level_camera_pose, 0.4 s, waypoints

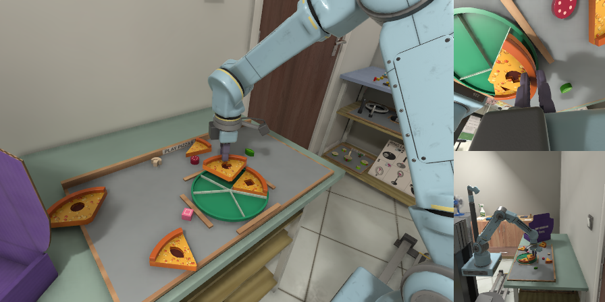R 24 370 537, 1 100 0, -23 0 97, 11. Base. Camera 1240, 4 55 83, 100 -8 0
R506592384501600500477500597011 B500500500

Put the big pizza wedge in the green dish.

R506597384501600500478500597008
